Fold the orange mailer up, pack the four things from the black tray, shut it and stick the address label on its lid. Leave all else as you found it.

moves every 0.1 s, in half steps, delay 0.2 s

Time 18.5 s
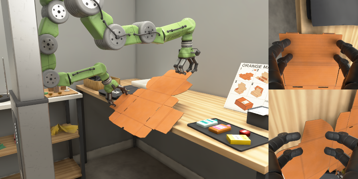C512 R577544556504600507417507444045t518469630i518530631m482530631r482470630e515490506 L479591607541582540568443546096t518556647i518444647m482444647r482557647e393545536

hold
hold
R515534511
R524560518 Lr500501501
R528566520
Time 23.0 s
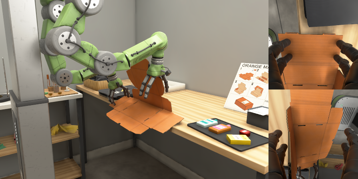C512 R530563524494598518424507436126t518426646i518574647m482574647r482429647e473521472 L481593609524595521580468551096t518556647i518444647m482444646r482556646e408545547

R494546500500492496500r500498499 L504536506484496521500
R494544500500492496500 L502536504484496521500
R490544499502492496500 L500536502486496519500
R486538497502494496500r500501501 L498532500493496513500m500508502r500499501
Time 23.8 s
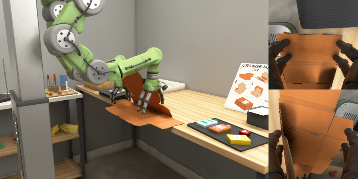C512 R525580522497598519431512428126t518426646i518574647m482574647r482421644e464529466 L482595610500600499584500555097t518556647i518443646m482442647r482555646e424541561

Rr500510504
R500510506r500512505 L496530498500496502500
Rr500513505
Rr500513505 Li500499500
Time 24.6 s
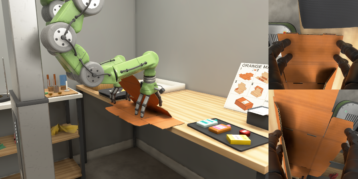C512 R523583521500598522432516428126t518426646i518574647m482574647r482422645e461530464 L482595610500600500584500555095t518556647i518445647m482444647r482556647e424541561

Rr500514505 Li500498501
R500504504t500505501i500496500m500496500r500507503
R502488502496504504500t500510500i500490500m500491500r500503501 Lm500510502
R506468502498508506500t500512500i500488500m500489500
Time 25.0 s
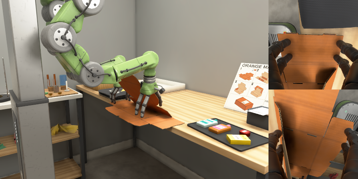C512 R523583521500598522432516428126t518426646i518574647m482574647r482424646e461530464 L482595610500600500584500555095t518556647i518445646m482444646r482556646e424541561

R512446505500514504500t500510500i500489500m500489500r500503501
R523430512504518500500t500500501i500489499m500489499 Lm500511501
R534426523504518498500t500493500i500489499m500489499
R543428535504518496500i500489500m500489500
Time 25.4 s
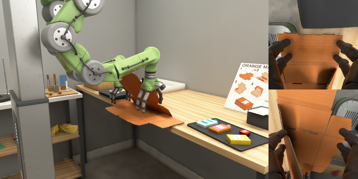C512 R524576521499597522427515433108t519438646i518561647m482562647r482426646e462528465 L482595610500600500584500555096t518556647i518444647m482443647r482555646e424541561

R548432542505520494500i500487497m500488498 Lm500511501
R552440546503518492500i500487493m500487494
R560450549501510490500i500487488m500487489
R566460551499504488500i500489487m500488486 L494520498
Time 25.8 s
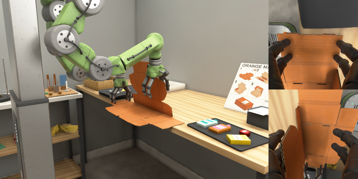C512 R533560527506596526419520445101t519431647i518547646m482548646r482426646e470525470 L482595610500600500584500555096t518556647i518444647m482444647r482556646e424541561

R568470551499502490500t500515502i500492501m500492501r500515504 L494492498
R564474547499500492500t500529501i500482499m500482499r500536505 L496460498i500498500r500499502
R551464534499500492500t500540498i500473491m500473492r500553500 L500432500m500499500r500499501
R532460519499500492500t500497498i500508499m500508499r500490496 L498432498i500501499m500492499r500500499
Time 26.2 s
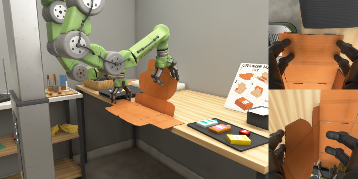C512 R548551537514596525418525449082t519434647i518532634m482532635r482429647e482521479 L481594609499600499583501555097t518556647i518443647m482451647r482557647e424541561

R513474507t500490499i500513497m500513496r500477495 L496458496m500491499r500500499
Rt500492499m500515498r500478496 Li500501500
Rt500509494r500502497 L498500498500500500500
Rt500513490r500509499
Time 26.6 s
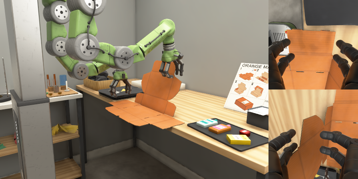C512 R556544543518595524419528449059t519451647i518526634m482526635r482445650e488516485 L482582610500600500583500556096t518556647i518444646m482447647r482555647e424539561

Rt500512487r500511500 L500500500
Rt500509490r500512498
Rt500502496r500512494
R496498494t500500499r500512489
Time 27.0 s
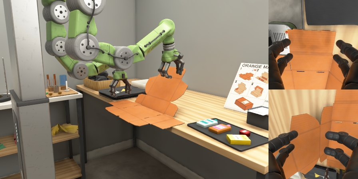C512 R556545543518595524419529449051t519464637i518531631m482530631r482449647e488516485 L481582610500600500583500556096t518556647i518444647m482445647r482556647e424539561

R493496493t500500499r500512486
R493496493t500502498r500504493
R494498495t500503498r500503494
Rt500503501i500492497m500493498r500506499
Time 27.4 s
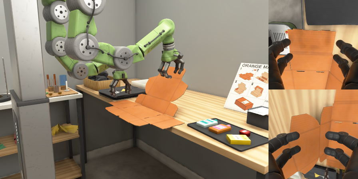C512 R556544542518595524419529449048t519467632i518531631m482530631r482466636e488516484 L481582610500600500583500556096t518556647i518444647m482444647r482556647e424539561

Rt500509499i500484493m500484494r500516495
Rt500500501i500498499m500498499r500502499
Rt500498499i500507502m500507502r500496499
Ri500510504r500492501
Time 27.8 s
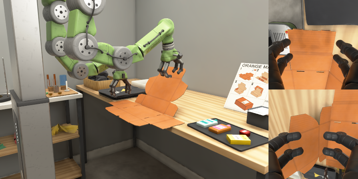C512 R555544542518595524419529449036t519472631i518524628m482524628r482474631e487516484 L481582610500600500583500556096t518556647i518444647m482444647r482556647e424539561

B498500500
B489500500
R498498498 B474499500
B461498500
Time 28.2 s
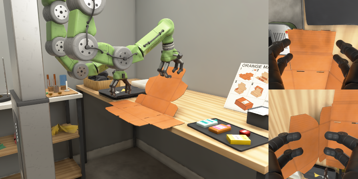C512 R555544542518595524419529449044t519470631i518530630m482530630r482470630e487516484 L481582610500600500583500556096t518556647i518444647m482444647r482556647e424539561

B457498500
B462498500
B476498500
hold
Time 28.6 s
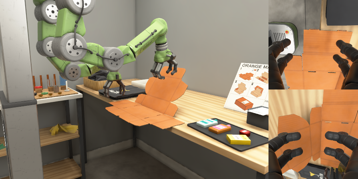C512 R543544533518595524419529449045t519470630i518530631m482530630r482470631e475516475 L469582601500600500583500556096t518556647i518444647m482444647r482556647e412539552

hold
hold
hold
hold
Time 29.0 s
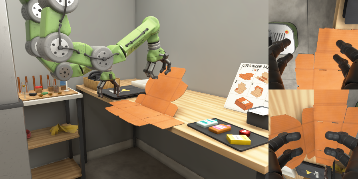C512 R538544529519595525419529449045t519470630i518530631m482530630r482470631e471516472 L464582597500600500583500556096t518556647i518444647m482444647r482556647e408539549

hold
hold
hold
hold
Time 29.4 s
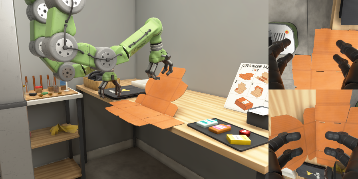C512 R538544529518595525419529449045t519470630i518530631m482530630r482470631e471516471 L465582597500600500583500556096t518556647i518444647m482444647r482556647e407539549

hold
Lt500502500i500498500m500498500r500502500
Lt500513498i500487498m500487498r500513498
Lt500529492i500470492m500470492r500530492
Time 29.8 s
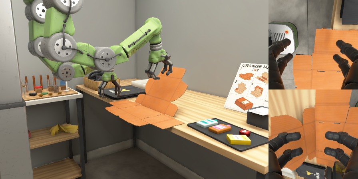C512 R539544530518595524419528449045t519470630i518530631m482530630r482470631e471516472 L465583598500600500583500556096t518556647i518444647m482444647r482556647e408539549

Lt500538484i500461485m500461485r500539485
Lt500531483i500467484m500466484r500534484
L500500500i500481488
Lt500507494m500492494r500508494
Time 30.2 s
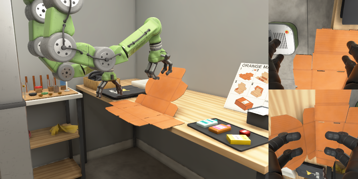C512 R538544529518595525419529449045t519470630i518530631m482530630r482470631e471516472 L465582597500600500583500556126t518584639i518417640m482417640r482583640e408539549

Lt500506494r500501498
hold
hold
R455508492500500496500 L507500493500476496500
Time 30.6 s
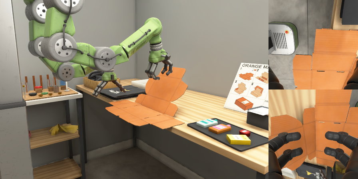C512 R539544530518595524419529449045t519470630i518530631m482530630r482470631e471516472 L465582597500600500583500556126t518600628i518399629m482398629r482602629e408539549

R415520487497502492500 L515502491499450492500
R398522484497502490500 L517502491497442492500
R397522486497502490500 L517502489497442490500
R401528488497502490500 L519504488499442490500
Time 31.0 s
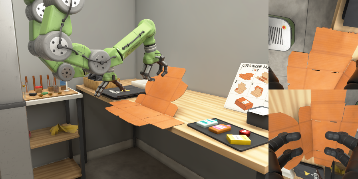C512 R530546528521595524419531449045t519470630i518530631m482530630r482470631e463520468 L467583597502600500571498570126t518601627i518399629m482398629r482601630e407539548

R405538490497502490500 L521504490499444490500
R413552495501502488500 L521504490499444492500
R424566500505500488500 L523504490497444492500
R436578505507500485500 L529506492497444490500
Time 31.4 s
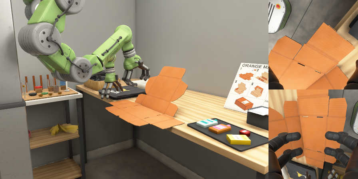C512 R508552526530593522421537450045t519470630i518530631m482530630r482470631e448526456 L471584595509600501534496594126t518601627i518399629m482398629r482601630e407538547

R449586508509500483500 L538508495499442490500
R459592509511500485500 L558516501499442490500
R465596511511500487500 L581522507499444490500
R477598508509498489500 L593528510499444492500
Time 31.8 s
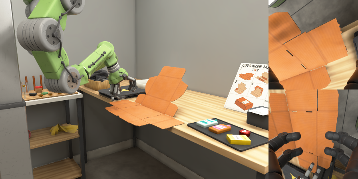C512 R495569527541588525426548452045t519470630i518530631m482530630r482470631e440533443 L478585593514599504490497599126t518601627i518399629m482398629r482601630e408538547

R488594505505498494500 L593526510499448492500
R494558500 L559516505499468492500
R496518498
hold
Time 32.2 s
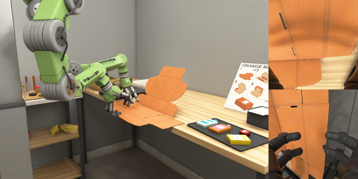C512 R490590529548583530431556455045t519470630i518530631m482530630r482470631e440538436 L497591595516598510450500587126t518601627i518399629m482398629r482601630e420535551

hold
L498498500
hold
R502500502
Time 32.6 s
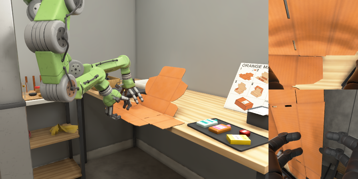C512 R489592529548582530431557455045t519470630i518530631m482530630r482470631e440538436 L500592595518598511446501584126t518601627i518399629m482398629r482601630e421535551

R502500502
hold
hold
hold
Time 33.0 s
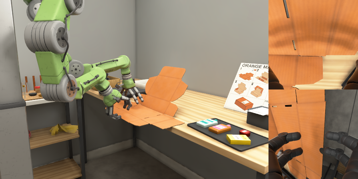C512 R490592530547583530431556455045t519470630i518530631m482530630r482470631e440538436 L500592596518598511446501584126t518601627i518399629m482398629r482601630e421534551

R500514500 L498514500
R504530502 L498532500
R506534503 L500536498
R510532505 L500530498
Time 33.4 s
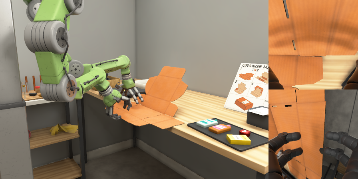C512 R490593530548583530431556455045t519470630i518530631m482530630r482470631e440538436 L500593596518598511446501584126t518601627i518399629m482398629r482601630e421535551

R517520511 L498528498
R523510514 L498526498
R530502520 L496526498
R532496521
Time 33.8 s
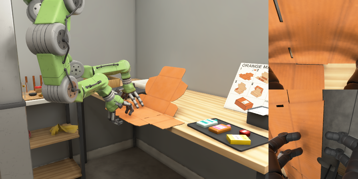C512 R492600531548583530431556455045t519470630i518530631m482530630r482470631e440540439 L500599596518598510446501584126t519602627i518398629m482398629r482601630e422535552

R523476516497500506500 Lt500498501
R513454509491500513500
R515446511489500515500
R523446516489500517500
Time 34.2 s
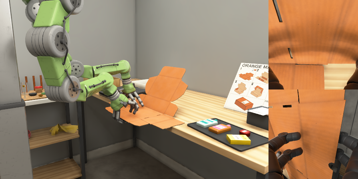C512 R498598535546584530430555455045t519470630i518531631m482531630r482470631e441540445 L500599596518598511446501584126t518602627i518397628m482398629r482601630e422535552

R532452523488500519500m500497499
R538458529488500519500i500496498m500495498
R545468532489502517500m500494498
R549478534491502515500i500495498 Li500502502
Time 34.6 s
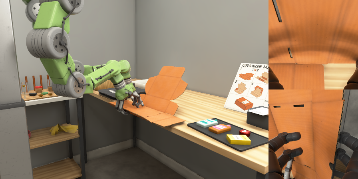C512 R502588537535591523424542451048t519470630i518533632m482534632r482470631e446538455 L500599596518598510446501584126t519601627i518397628m482398629r482601630e422535552

R549486534493500509500i500495498m500493498
R547496532i500495498
R536502527i500495498m500493497 Li500504503
R526506520m500493498 Li500505504
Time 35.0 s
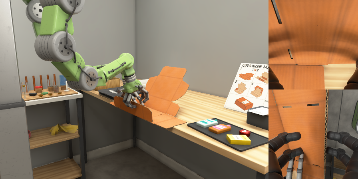C512 R511584543526595517420531449047t519470631i518532631m482533631r482470631e455534468 L501599596517598512445500583126t518601627i518395627m482398629r482601630e423535552

R521508514m500493498
R519510512i500498500m500493499 Lt500498501i500506504
R513508509i500499501
R506504503i500502501 Li500506505
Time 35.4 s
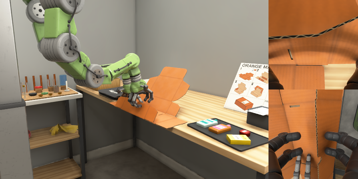C512 R517585547525595516420530448043t519470630i518528629m482531630r482470631e459533474 L501599596517598512445500583126t518601627i518395627m482398629r482601630e423535552

Ri500503501 Li500506504
Rm500497500
R498500498t500498500i500503501m500499500r500498500 Li500507505
R479492488t500495506i500508509m500505509r500493508
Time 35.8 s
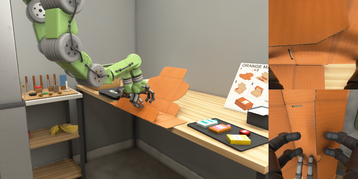C512 R519586548525595516420530448043t519470630i518529630m482528630r482470631e460533475 L501599596517598511445500583126t518601627i518396627m482398629r482601630e423535552

R460486475t500490513i500513516m500514519r500487516 Li500507505
R447492466502500498500t500485515i500516514m500522519r500484514
R443502465503500494500t500484509i500516507m500520510r500485507 Li500508505
R443512463507502489500t500483503i500516502m500520501r500484502
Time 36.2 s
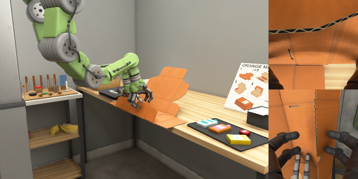C512 R514584545526595517420531448058t519464637i518538639m482535639r482462639e457534471 L501599596517598511445500583126t518601627i518396627m482398629r482601630e423535552

R449514462507504489500t500481500i500517500m500517497r500483500
R470482458502512496500t500480500i500518500m500517497r500482500 Li500508505
R492444454498522504500t500485500i500515500m500513498r500485500e490480481 Lt501497502e492510497
R504426453497526508500t500492500e498472494
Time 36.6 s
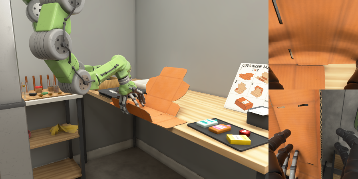C512 R503585537532592521422538451101t519442647i518559647m482561648r482441647e447537457 L501599596518598511445501583126t518601627i518397628m482398629r482601630e423535552

R507428457495524508500t500497500
R504454476494516504500t500498500
Rt500499500
R500498502
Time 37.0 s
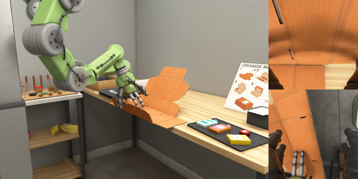C512 R502571527532594514413535465126t519426647i518574647m482574646r482426646e445533454 L501599596518598511445501584126t519602627i518397628m482398629r482601630e423534552

Rt500501500
Lt500496502
Li500508505
hold
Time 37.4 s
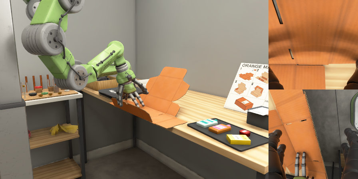C512 R502569526532594512412534466126t519426647i518574647m482574646r482426647e446532455 L501599596518598511445501584126t519601627i518397628m482398629r482601630e423534552

R498502502
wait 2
R500500502
hold
Rt500498499i500502499m500502499r500498499
Rt500491495i500509496m500509496r500491496
Rt500482488i500519489m500519489r500481489
Rt500476484i500524485m500524485r500476485 Lt500496503
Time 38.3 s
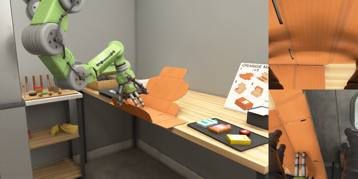C512 R502569526532594512412534466126t519425646i518575646m482575646r482425646e446532455 L501599596518598511445501584126t519601627i518397628m482398629r482601630e423534552

Rt500481485i500520486m500520486r500480486
Rt500490491 Li500508506
hold
Lt500495503
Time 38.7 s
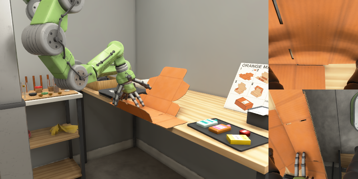C512 R502569526532594512412534466126t519400629i518599631m482599631r482401631e446532455 L501599596518598511445501584126t518602627i518398628m482398629r482601630e423534552

hold
R519500490500512504500
R554498470501530508500
R579496455499542510500
R586496451497546510500 Li500510507
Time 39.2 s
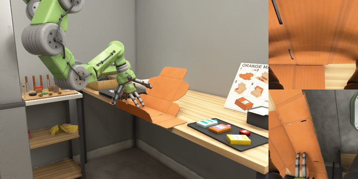C512 R504569525531595511410533470126t519399627i518602629m482602629r482398629e446532455 L501599596518598511445500583126t518601627i518397628m482398629r482601630e423534552

R586496451499546510500
R584498451499546510500
R583502455501548508500
R583508461504548506500
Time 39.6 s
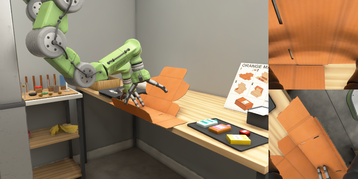C512 R521569514525597501403525501126t519399627i518602629m482602629r482398629e454530461 L501599596518598511445500583126t518601627i518397628m482398629r482601630e423534552

R579516465506548503500
R576522470508548501500 Li500511507
R574524472508550499500
R572524472510550497500
